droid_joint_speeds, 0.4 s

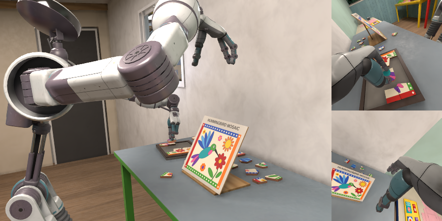R joints 107 54 -56 113 -107 101 -129, 649 -243 545, 0 0 -100, 100 0 0, 119, tips 21 -14 152, 30 130 154, 6 130 155. L joints 84 62 -83 73 125 -79 -80, 645 447 83, -20 -4 -98, -8 100 -3, 11, tips 20 -37 153, 24 -80 155, 9 -56 79. Torso joints 531. Base. Camera 221 -1223 538, 23 96 -16, 97 -24 -6

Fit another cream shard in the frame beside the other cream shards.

[0.00, 0.00, 0.00, 0.00, 0.00, 0.00, 0.00, 0.00, 0.000, 0.000, 0.000, 0.000, 0.000, 0.000, 0.000, 0.000, 0.000, -0.04, -0.07, 0.01, -0.15, -0.01, -0.06, -0.12, 1.00, -0.001, 0.007, 0.002, -0.002, -0.008, 0.003, 0.000, 0.000, 0.000, 0.000, 0.000, 0.000, 0.000]
